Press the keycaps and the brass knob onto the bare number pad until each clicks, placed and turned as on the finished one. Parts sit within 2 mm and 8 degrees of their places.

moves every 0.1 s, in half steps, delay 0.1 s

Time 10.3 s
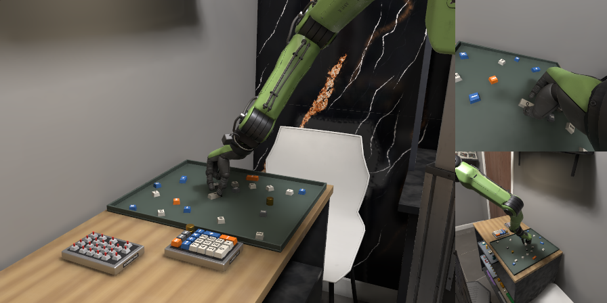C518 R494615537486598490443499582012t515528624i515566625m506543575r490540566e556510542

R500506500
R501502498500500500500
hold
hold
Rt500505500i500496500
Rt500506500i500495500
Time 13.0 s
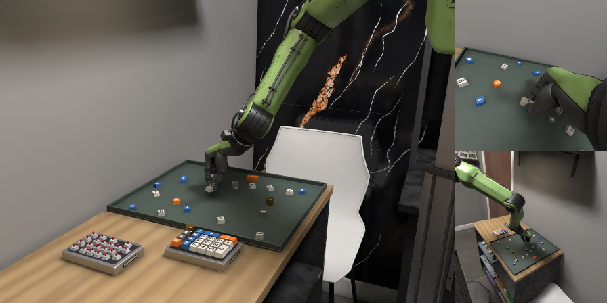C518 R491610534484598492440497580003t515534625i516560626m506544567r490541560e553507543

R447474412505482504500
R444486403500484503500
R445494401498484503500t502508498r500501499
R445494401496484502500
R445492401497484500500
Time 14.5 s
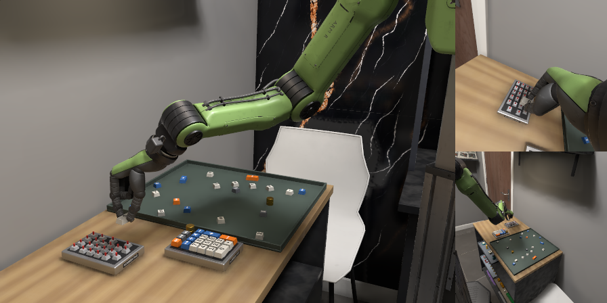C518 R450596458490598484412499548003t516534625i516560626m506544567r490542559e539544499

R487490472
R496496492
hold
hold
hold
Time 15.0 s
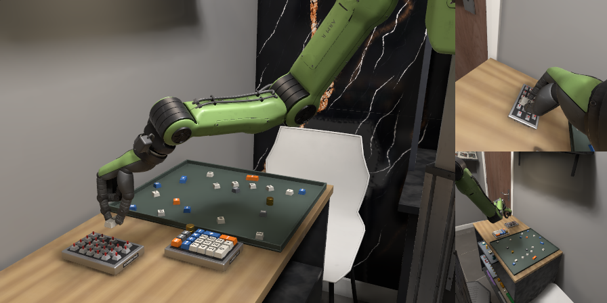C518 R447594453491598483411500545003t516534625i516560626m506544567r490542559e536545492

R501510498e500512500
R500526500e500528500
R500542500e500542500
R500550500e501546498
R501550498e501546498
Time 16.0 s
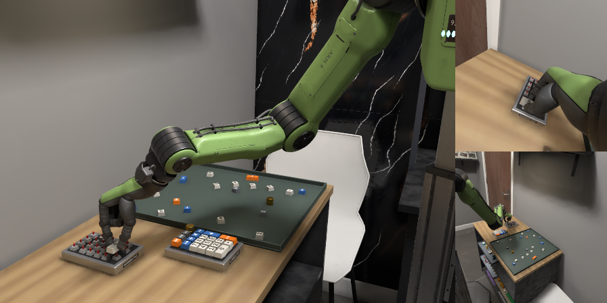C518 R447608453491598483411500545003t516534625i516560626m506544567r490542559e536559492

hold
R500504500500498500500
R501510498500496500500
R501514498
R500512500
R500506500
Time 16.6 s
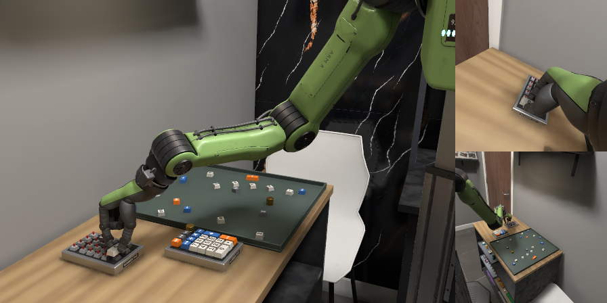C518 R447610452491598483410500543003t516534625i516560626m506544567r490542559e536560492

hold
hold
Rt500506498i500494498
R500500500t500502499i500498499
Rt500499500i500501500
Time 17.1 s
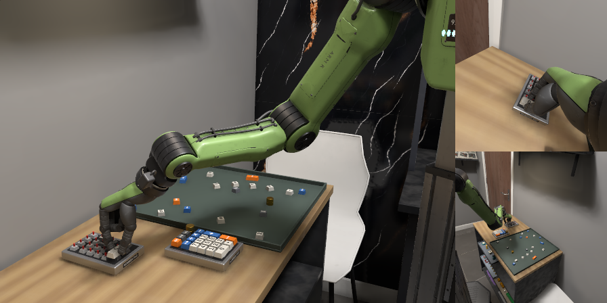C518 R447611452492598483410500543003t516534625i515560626m506544567r490542559e536560491

Rt500498500i500502500
Rt500497500i500503500
Rt500496500i499504500
Rt500496500i500504500m500500502r500499503
Rt500498500r500499505
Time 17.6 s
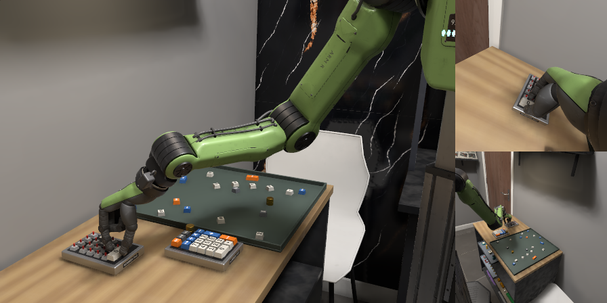C518 R447611452492598483410500543009t516530625i515564626m506544567r490542559e536560491

Ri500501499m500500502r500499505
Rm500500502r500499504
Rm500500502r500499503
Rm500500502
Rm500500502
R500492500i500499500m500500502
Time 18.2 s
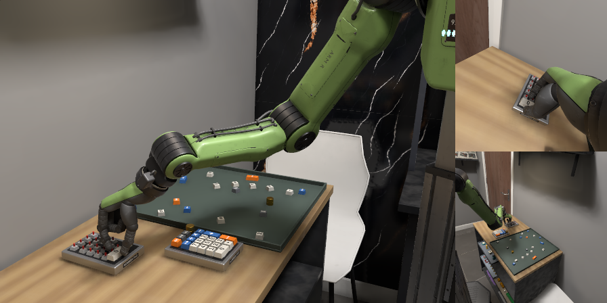C518 R447611452492598483410500543011t515529625i515565625m506544570r490540566e536560491

R500486500m500500502
R500488500m500500502
Rm500500502
R501500498500500500500
hold
hold
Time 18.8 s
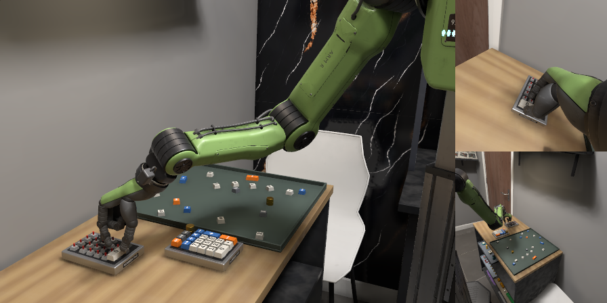C518 R447609452491598483410499543011t515529625i516564625m506543574r490540566e536559492

hold
R505498497502508491500
R512496491504514482500
R514496488506516479500
R513498490506514479500
R508498493504510485500
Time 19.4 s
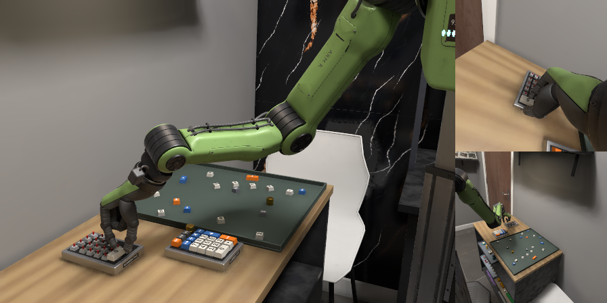C518 R450608451501599486415508552011t515529625i516564625m506543574r490540566e534560487

hold
hold
hold
R500506500e502506501
R500516500e502516501
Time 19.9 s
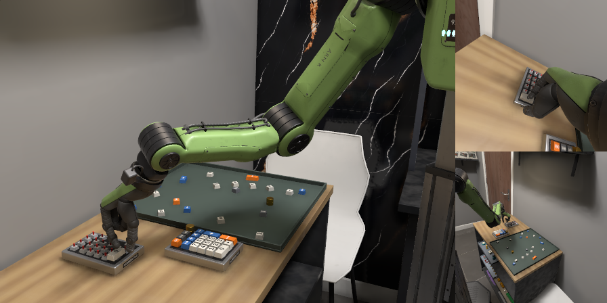C518 R451608450505599487417511555011t515529625i516564625m506543574r490540566e532559484

R500518500e502518501
hold
hold
Ri499502501
hold
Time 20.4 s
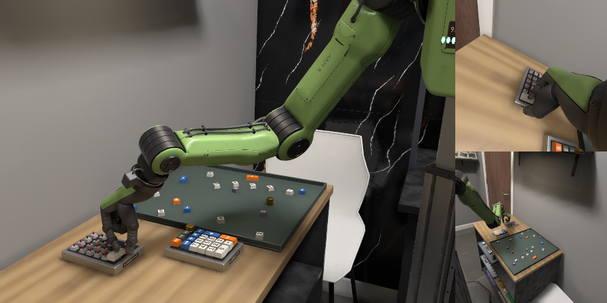C518 R450609451504599487417511555010t515529625i516563625m506543574r490540566e532562484

hold
R504504498t499499499i499505501
R504496498501500498500i499506501
R501486498t500499500
R500478503502500501500
R508470519504494508500i500499500
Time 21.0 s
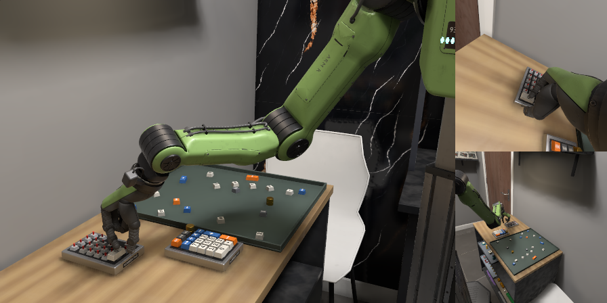C518 R451608450505599488417511555013t515528624i515568626m507544574r490540566e532562485

R518468542509490515500
R529476566512486517500
R537488582514486518500i500499500
R540504588513486515500
R540514588513484513500
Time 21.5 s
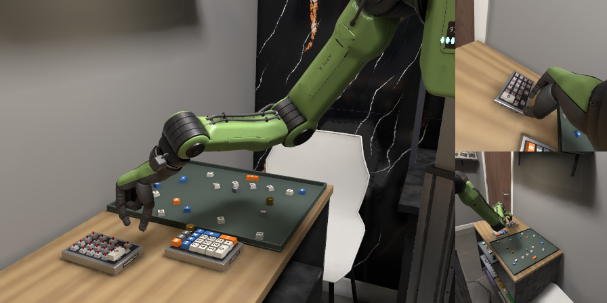C518 R456602464493600497412495547013t515527625i515567626m507544574r490540566e538558503

R540516588513482510500
R540514588511480506500
R542510589510480503500
R542506589511480499500
R538506588513480493500
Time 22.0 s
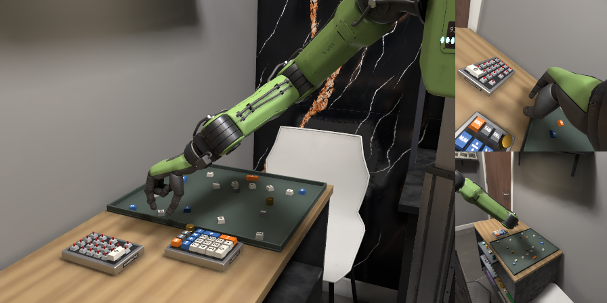C518 R466605488485599505406484531013t515527625i515567626m507544574r490540566e544537531

R533510587515480487500
R530518582512480481500
R525526568509480476500
R520524549504486478500
R515518530501490483500
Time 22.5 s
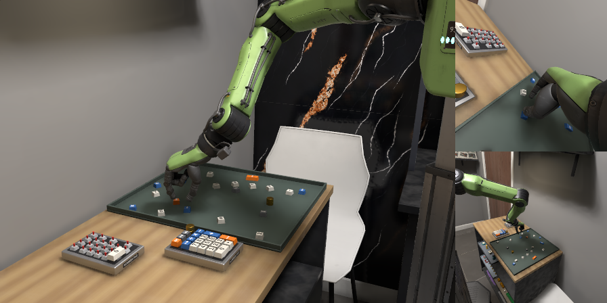C518 R474608510495599513401494510013t515527625i515567626m507544574r490540566e528504538

R509514515497494490500
R503512505495494496500
R502508501
hold
R500500500
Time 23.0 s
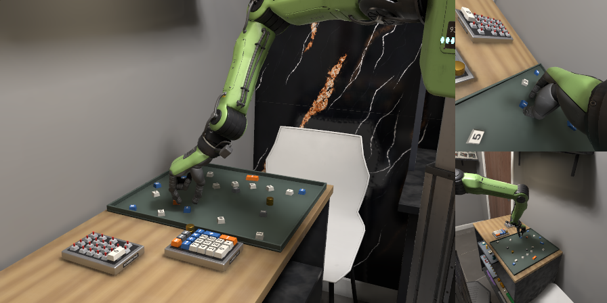C518 R476612514502599511400502504013t515527625i515567626m507544574r490540566e526501537

hold
hold
hold
hold
hold
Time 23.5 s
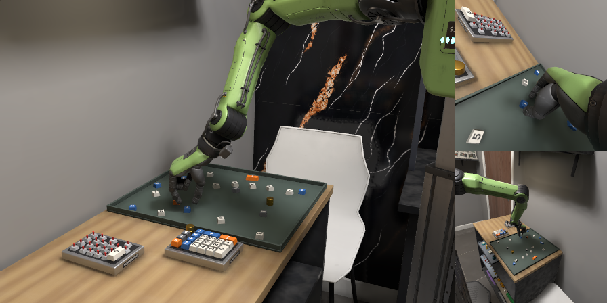C518 R476612514502599511400502504013t515527625i515567626m507544574r490540566e526502537

hold
hold
R500506500499498502500
R500512500496494502500
R500516500496494502500
R500516500496496502500
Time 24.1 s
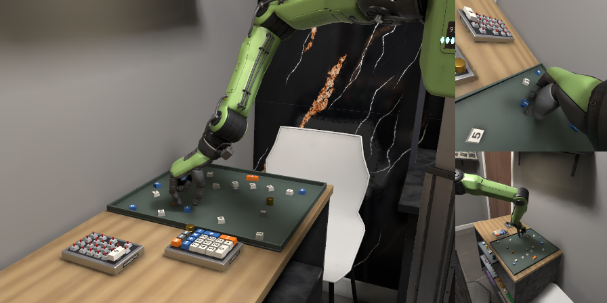C518 R476614514501599510400501501013t515527625i515567626m507544574r490540566e530505539

R501514498498498503500
R500510497
R498506499
hold
hold
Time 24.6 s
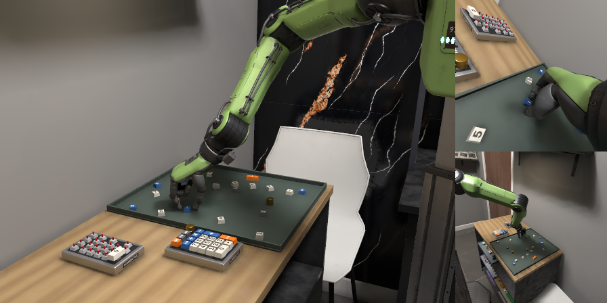C518 R476617514499600509400499500013t515527625i515567626m507544574r490540566e537512541

hold
Rt500506500i501493500
hold
Rt500506500i501493500
Rt500506500i501493500
Rt500502499i500496499
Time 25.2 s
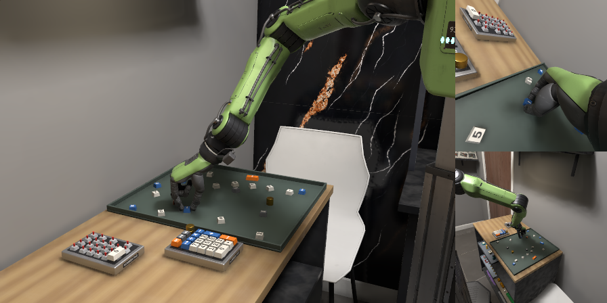C518 R476617514499600508400499500005t515533625i516560626m507544574r490540566e537512541

Rt500506498i501493497m500500498r500500498
Rm500500497r500500497
Rt500509498i501492498
Rm500500497r500500497
hold
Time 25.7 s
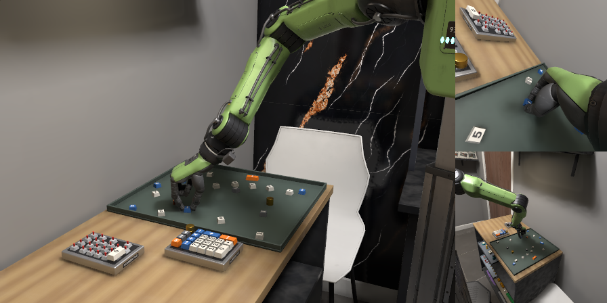C518 R476617514499600508400499500003t515533625i516559626m507544571r490540563e537512541

Rt501508498m500500497r500500497
hold
Rm500500497r500501498
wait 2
R500492500501502498500
R500484500502502497500
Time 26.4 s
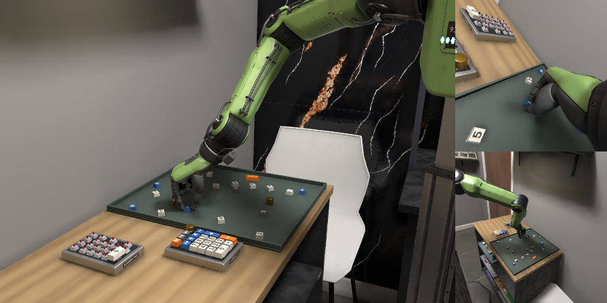C518 R476617514499600509400499500003t515533625i516559626m507544567r490541559e537512541

R498478499505502497500
R497476495507504498500
R482468481507508508500
R467460464506510518500
R457454454504512524500
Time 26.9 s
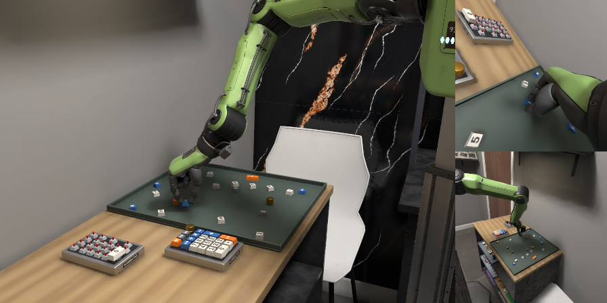C518 R474611512499599513400499504003t515533625i516559626m507544566r490541559e527503537

R451460449502516527500
R448482444497520520500
R447506438492520514500
R436508432492522507500
R426496429496524502500
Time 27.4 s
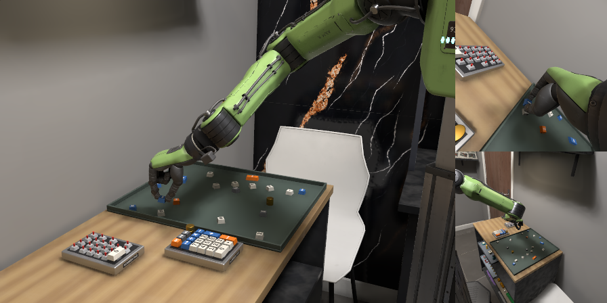C518 R462605499483598514404481519003t515533625i516559626m507544566r490541559e540528535

R421482425497522498500
R421476425495520493500t502508498r500501500
R424488428491520488500
R429506434488520483500
R447518448489514481500
